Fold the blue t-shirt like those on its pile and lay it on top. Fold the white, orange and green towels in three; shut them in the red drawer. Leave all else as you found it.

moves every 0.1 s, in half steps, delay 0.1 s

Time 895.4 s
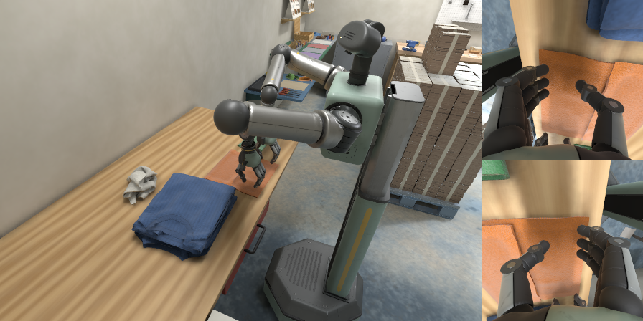C533 R540682531508600497591491460044t500470645i523531646m500531647r477531647e554577596 L518682487508600496409509540041t500530645i523471647m500471646r477471647e499580425

R508540496t500505500i500497500m500497500r500497500 L508538496t500499500m500501500
R502528501t500500501i500499500m500499500r500499500 L502526501t500497500i500502500m500502500r500502500
Rt500501500 Lt500501500i500501500m500501500r500501500
Rt500505499i500497500m500497500r500497500 L504500501
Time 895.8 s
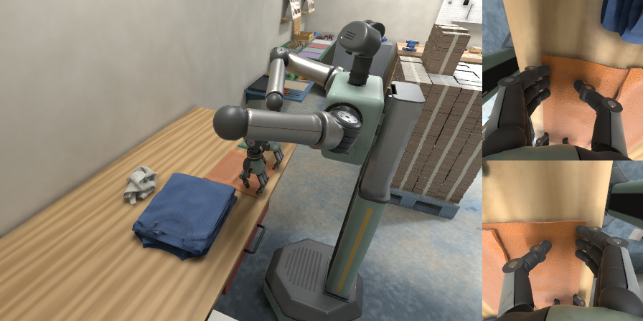C533 R542689530504600498591496459037t500473644i523528646m500528646r477528646e552580594 L520688485504600499409504541036t500527644i523473647m500473646r477473647e498584425

Rt500508498i500495499m500495499r500495499
Rm500495499 Lt500502501
Rm500496499r500496499 Lt500502501
Rt500502500i500498500m500498500r500498500
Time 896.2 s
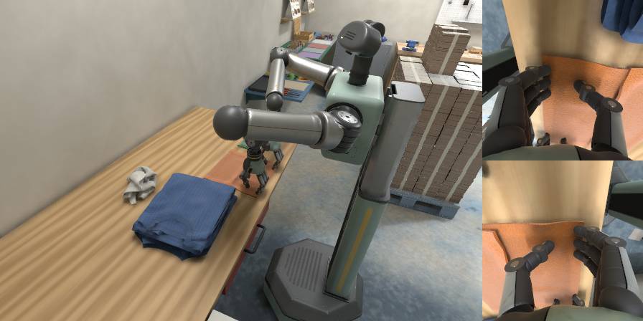C533 R542688530503600498591496459030t500477644i523525646m500525646r477525646e552580594 L520688485503600499409504541036t500527644i523474646m500473646r477474646e498584425

Rt500500501
Rt500498501i500500501 Lt500503501
hold
R500500500t500498501 L502502501t500499500i500502500m500502500r500502500
R499502502t500497501m500501501r500501501 L499502502t500495499
R498502503 L498504503t500491497i500505499m500504499r500505499
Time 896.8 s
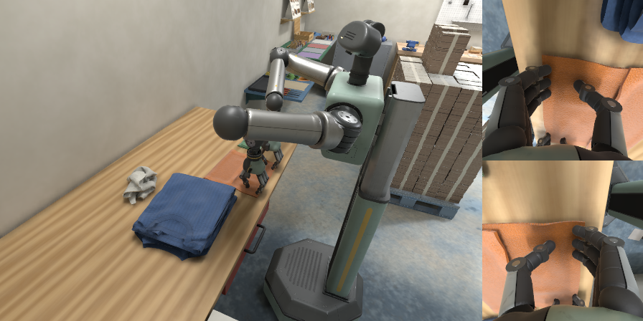C533 R542689530504600498591496459026t500479644i523524646m500523646r477523646e552580594 L520688485503600499409504541035t500527645i523474646m500474646r477474646e498584425

R495502503t500502500i500498500m500499500r500499500 L498504503t500487496i500507498m500506498r500507498
R495502503t500507498i500495499m500495499r500495499 L498502503m500506499
R496502505t500511497i500493498m500493498r500493498 L498500503t500492498i500505499m500505499r500505499
R498502503 L498500503t500495499i500504500m500504500r500504500
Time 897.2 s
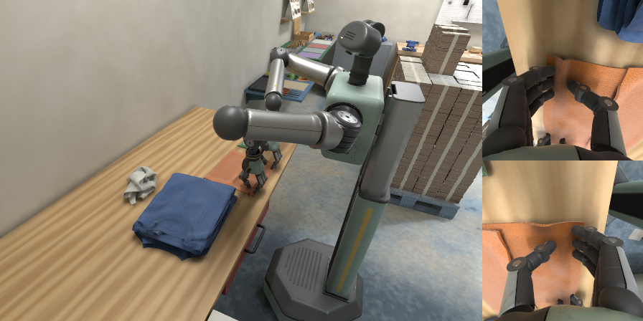C533 R541689530504600498591496459023t500482643i523521646m500522646r477522646e552580594 L519689486504600499409504541018t500516641i523480645m500480645r477480645e498584425

R498500503t500508498i500495499m500495499r500495499 L498500503t500496500i500504500m500504500r500504500
R498500503i500496500m500496500r500496500 L499500502t500496500i500504500m500504500r500504500
R498500503t500504499m500496500r500496500 L499498502t500496500m500504500r500504500
R498500503t500504500i500497500m500496500r500496500 L496500502t500496500i500504500m500504500r500504500
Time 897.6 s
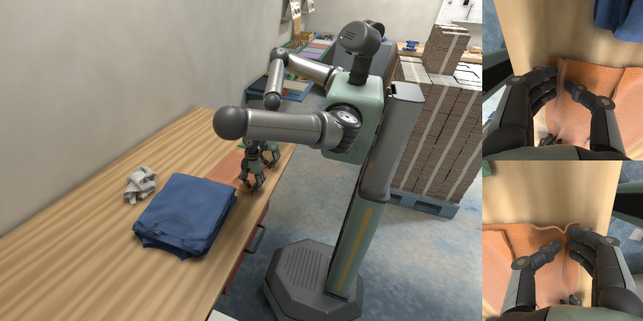C533 R540689531504600498591496459009t500490641i523516645m500516645r477517645e552580594 L518689486504600498409504541010t500511641i523484645m500484645r477484645e498584425

R498500503i500497499m500496499r500496499 L495500503r500504500
R496500502t500504499i500497499m500496499 L498500503t500496500i500504500m500504500r500504500
R496500502t500504499i500497500m500496499r500496499 L498500503t500496499
Ri500497500m500495499 L498500503t500496499i500504500m500504500r500503500
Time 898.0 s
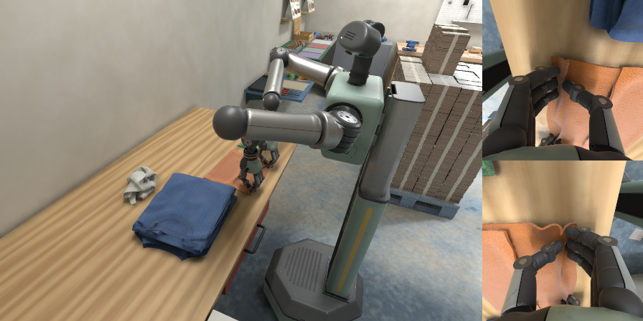C533 R539689531504600498591496459005t500493641i523513644m500515645r477513645e552580595 L517689487504600498409504541004t500508641i523488645m500486645r477488645e498584425

Lt500496498m500505499r500503499
R502500501t500504499i500498500r500498500 Lt500495498i500503499r500503499
Ri500498500m500494499r500498500 Li500503499m500506498r500503499
hold
Rt500505499i500498500r500498500
Rt500505498i500498500m500493498r500498500 Li500501500r500503500
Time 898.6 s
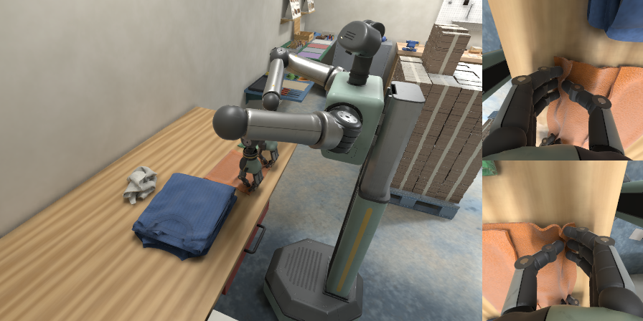C533 R539689531504600498591496459004t500494642i523510645m500515646r477511645e552580595 L516689487504600498409504541003t500507641i523492644m500487646r477490645e498584425

Rr500497500
Rt500506498i500497500m500492498
Ri500497499 Li500501500
Rr500497499
Rm500491498
Rt500507497
Rr500497499
R502498501i500498500m500491497 L500498500
R498486503 L499484502498500499500
R495470503500500497500r500497499 L496470505
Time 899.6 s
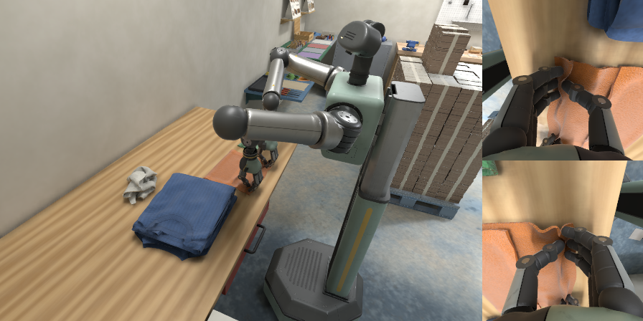C533 R539688531504600498591496459003t500494642i523507644m500514647r477509645e552580595 L516689487504600499409504541003t500507641i523492644m500487646r477491645e498584425

R491462505498500493500 L492462507498500496500i500501500r500502499
R487464507496500492500t500507497m500491497r500497499 L488462508496500492500t500494498
R483468509496502492500 L483466509495500491500
R477470513497502490500i500499499 L477470513496500492500
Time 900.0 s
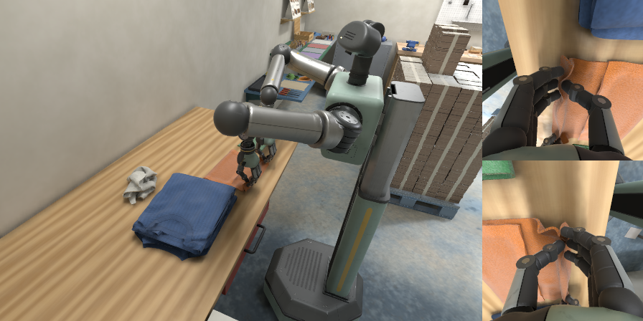C533 R536682532508600497591492459002t500495642i523506645m500514647r477508645e554576596 L514682488508600497409509541003t500507641i523493644m500487646r477492645e499580425

R475472516496500489500m500490497 L476474514497500490500i500501500m500507498r500502499
R473474514495500491500i500499500e506486499 L474474513496500489500e501480521
R473480514496500492500 L473478514495500491500e501474531
R470482515496500492500 L472482516496500492500m500508498e503470535
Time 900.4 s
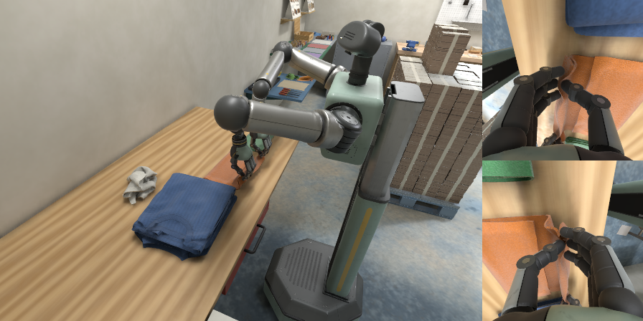C533 R530676535515599494590484459002t500495643i523505644m500514647r477508645e556573597 L509676491516599494410517541003t500506642i523494644m500486646r477492645e499576428

R469486516495500491500i500499500 L469488516496500492500e500482536
R466492517496500489500t500507497 L468492515496500492500t500494498e497494536
R466500517497500490500 L466498517496500492500
R468506515497500490500 L466504517495500491500i500501500r500503500
